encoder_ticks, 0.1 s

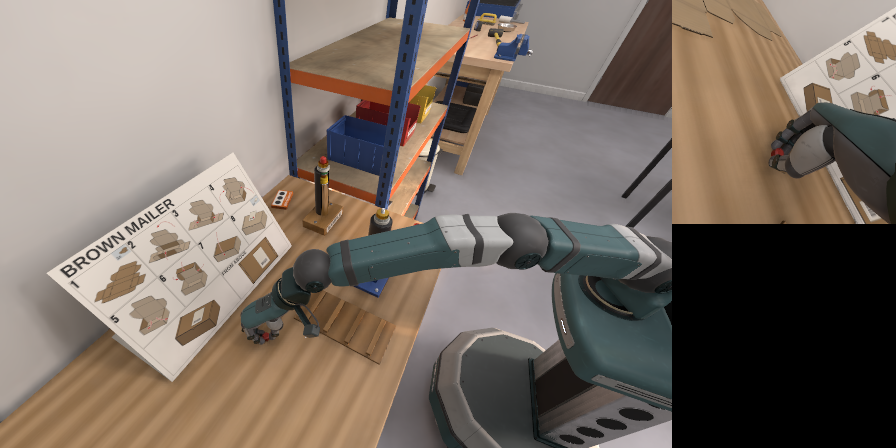R joints -26 68 37 38 0, 767 362 795, 0 0 -100, 90 44 0, 7, tips 15 34 124, 24 56 125, 6 57 125. Torso joints 486. Base. Camera 526 598 1440, 24 -68 -70, -93 -36 3
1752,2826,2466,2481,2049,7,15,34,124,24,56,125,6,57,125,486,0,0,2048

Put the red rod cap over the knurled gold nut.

1752,2826,2466,2481,2049,0,16,44,122,23,50,124,6,54,124,486,0,0,2048
